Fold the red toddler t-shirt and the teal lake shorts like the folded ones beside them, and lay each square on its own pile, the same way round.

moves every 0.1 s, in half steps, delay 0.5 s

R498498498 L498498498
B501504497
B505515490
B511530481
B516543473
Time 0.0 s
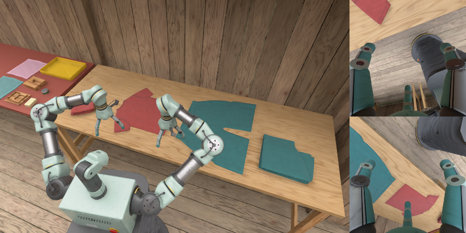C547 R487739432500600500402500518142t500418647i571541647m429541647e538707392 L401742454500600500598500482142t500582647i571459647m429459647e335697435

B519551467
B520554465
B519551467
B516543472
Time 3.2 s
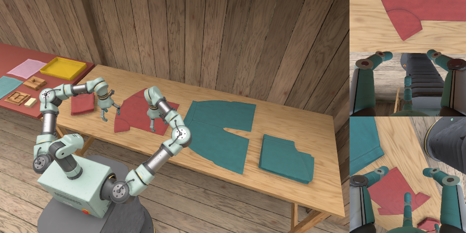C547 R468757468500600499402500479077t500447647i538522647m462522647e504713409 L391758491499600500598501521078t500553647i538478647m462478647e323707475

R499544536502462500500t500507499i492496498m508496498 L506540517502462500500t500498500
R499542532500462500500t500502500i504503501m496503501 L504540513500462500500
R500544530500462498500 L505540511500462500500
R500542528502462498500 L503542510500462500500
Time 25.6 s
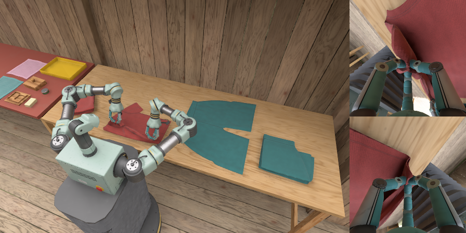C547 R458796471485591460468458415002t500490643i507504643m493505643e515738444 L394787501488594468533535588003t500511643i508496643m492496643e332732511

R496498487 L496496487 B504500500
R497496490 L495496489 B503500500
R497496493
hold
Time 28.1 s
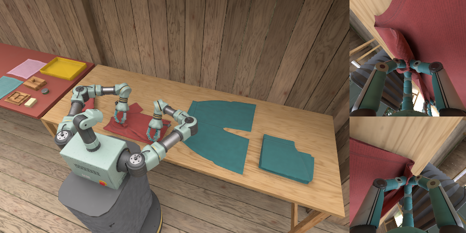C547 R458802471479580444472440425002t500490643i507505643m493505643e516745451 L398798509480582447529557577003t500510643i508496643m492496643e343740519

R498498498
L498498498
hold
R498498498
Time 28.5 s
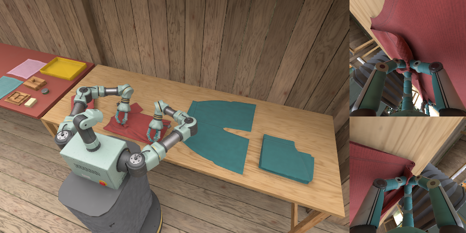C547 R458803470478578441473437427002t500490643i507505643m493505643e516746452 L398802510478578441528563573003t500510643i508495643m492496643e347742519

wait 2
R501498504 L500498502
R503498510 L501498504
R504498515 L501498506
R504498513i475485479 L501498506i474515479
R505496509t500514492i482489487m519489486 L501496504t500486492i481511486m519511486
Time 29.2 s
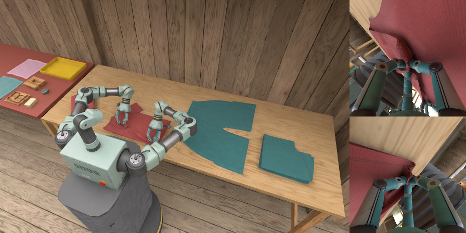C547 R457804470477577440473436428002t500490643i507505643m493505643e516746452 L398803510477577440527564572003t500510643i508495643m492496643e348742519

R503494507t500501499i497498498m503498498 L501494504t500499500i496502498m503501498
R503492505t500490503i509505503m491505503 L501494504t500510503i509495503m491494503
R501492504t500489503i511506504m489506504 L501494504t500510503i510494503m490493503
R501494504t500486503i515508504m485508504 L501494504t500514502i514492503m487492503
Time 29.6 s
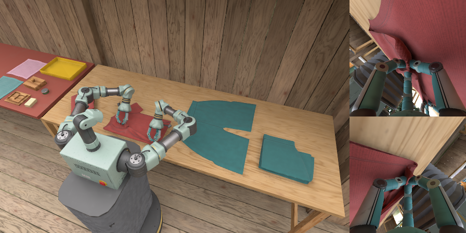C547 R458804472477577440473436428002t500490643i507505643m493505643e515746453 L399803512477577440527564572003t500510643i508495643m492496643e349742519

R501494504t500494501i507504502m493504502 L502494502t500506501i507496502m493496502
R501494504t500495500i505503500m495503500 L502494502t500505500i505497501m495497501
R501492504i502502500 L501492504t500503500i503498500m496498500
R501492504t500496500i503502500m497502500 L501492504t500503500i503498500
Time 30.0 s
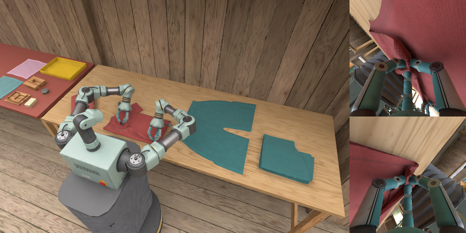C547 R459803474477577440473436428010t500485645i511506644m489506644e514745453 L399802513477577440527564572012t500515645i511494644m489493645e350742519

R501494504t500497500i503502500m497502500 L501492504t500503500i503498500m497498500
R501494504t500496500i504502500m496502500 L501494504t500503500i503498500m497498500
R501494504t500497500 L501494504t500504500i503498500m497498500
R501492504t500496500i504502500m496502500 L501494504t500504500i503498500m497498500
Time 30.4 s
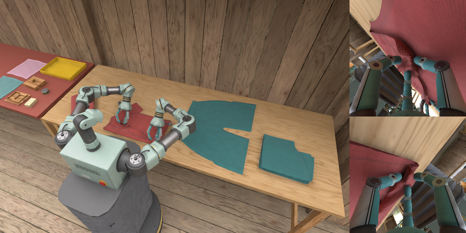C547 R459802475477577440473436428032t500476647i521512647m479512647e514744454 L400802514477577440527564572033t500525647i521488647m479488647e351741519

R501492504t500497500 L502494502t500503500i503498500m497498500
R501492504t500496500i504502500m496502500 L502494502t500503500i503498500m497498500
R501494504 L501494504
R501490506504500499500 L501490506502500498500
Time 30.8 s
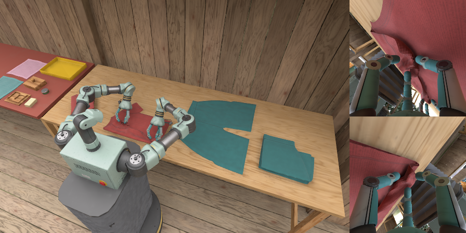C547 R460801476477577440473436428040t500471647i524514647m476514647e513743454 L400801515477577440527564572041t500529647i525486647m475485647e352740519

R503486508507500497500 L503486507507500497500
R504480513511500495500 L505480511511500495500
R506478515513500494500 L506476515513500494500
R507474519517500494500 L506474517515500494500
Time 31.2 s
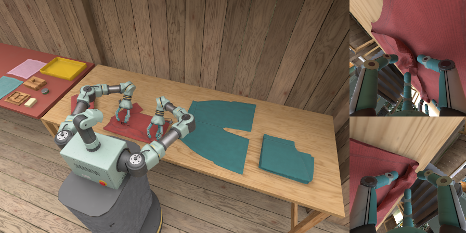C547 R460800477477577440473436428049t500467647i528516647m472516647e513742455 L401800516477577440527564572049t500533647i528484647m472483647e353739519

R507474521517500494500 L506476517515500494500
R507476521517500494500 L507476519517498492500
R507476521517500492500 L507476519519500493500
R507478521520500491500 L507476519521500493500
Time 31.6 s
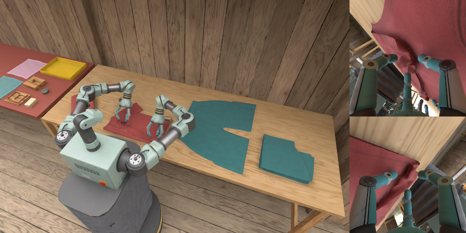C547 R461798480479580443472440426052t500466647i530517647m470517647e512740455 L401798519478580444528560575051t500534647i529483647m471483647e353738519

R509476522523500491500 L508478517522500491500
R509476522523500491500 L507478519523500491500
R509478522523500491500 L505478519523500491500
R509478522523500491500 L507478519523500491500
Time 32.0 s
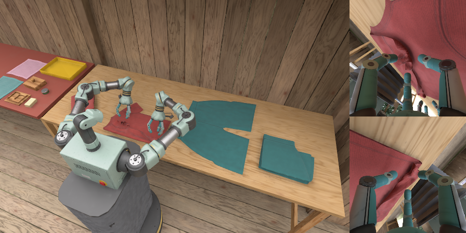C547 R463794484482586452470449420052t500466647i530517647m470517647e513736454 L403794523482586452530551580051t500534647i529483647m471483647e352734518

R509480522523500491500 L507478521522500491500
R507482519519500493500 L508480517520500491500
R504486515515500494500 L504484513515500494500
R503490508 L501492506508500497500
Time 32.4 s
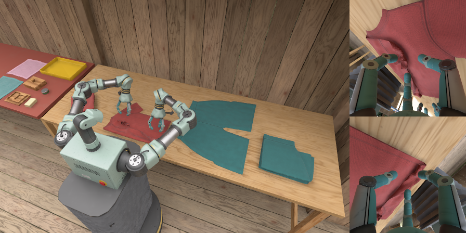C547 R465791489487593465467463413052t500466647i530517647m470517647e514732453 L405790527487593465533538587051t500534647i529483647m471483647e349731518

R500494502504500499500 L500496502504500499500
R500498500
hold
hold
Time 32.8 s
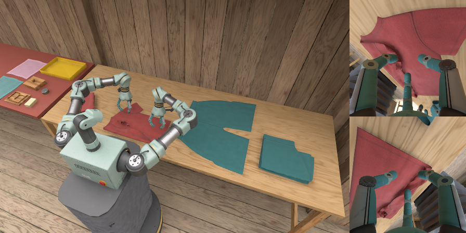C547 R466788494492597478466476409052t500466647i530517647m470517647e515729451 L406787531492597478535524591051t500534647i529483647m471483647e346728518

hold
hold
R496500485502500498500t500501500i499500500m501500500 L494500487502500498500t500499500m500501500
R492502473507500497500 L490502474507500497500
R490506460509500495500 L483504461508500497500
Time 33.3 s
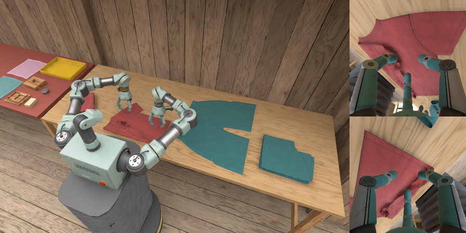C547 R467787495492598481465479409052t500466647i530517647m470517647e515728451 L406787532493598480535521591051t500534647i529483647m471483647e345727518

R487506452511500495500 L480504455511500495500
R487508450511500495500 L481506453511500495500
R487508450511500495500 L481506453513500496500
R487508450511500495500 L481506453511500495500
R487508450511500495500 L479506452511500495500
R485508449511500495500 L479506452511498495500
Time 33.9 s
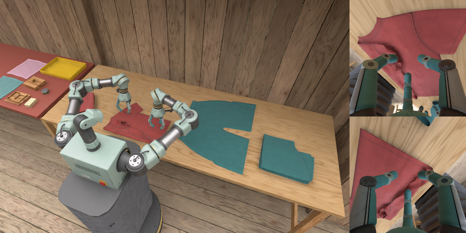C547 R466788491494598484465483408050t500467647i529517647m471517647e517729449 L405787529494598483535518592050t500533647i529483647m471484647e341728517

R487508450511500495500 L479506452511500495500
R488508454510500497500 L482504459510500497500
R489506462508500497500 L485504465508500497500
R493502477 L491502478
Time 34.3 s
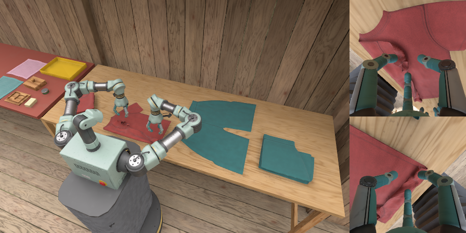C547 R464790482497600491465490407050t500467647i529517647m471517647e521730444 L402789521497600491536509593050t500533647i529483647m471484647e334730517

hold
hold
hold
hold
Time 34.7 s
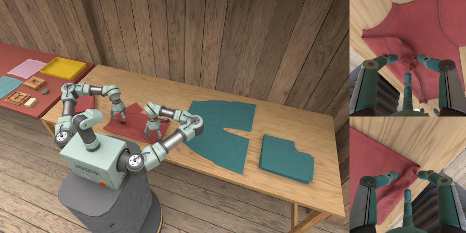C547 R461792473500600498465498407050t500467647i529517647m471517647e523732441 L398790513500600498535502594050t500533647i529483647m471484647e328732516

R495502493503500496500t500504500i496497500m504497500 L501500494504500499500i499500500m501500500
R492508489505500493500t500512500i489494500m511494500 L501502490507500497500t500495499i494504498m507503498
R486514484508500489500t500507498i491495497m509495497 L502506484511500495500t500498500i497502500m503501500
R484518482508500485500t500502500i498498500m502499500 L500508484515500496500t500494499i493504498m507504498
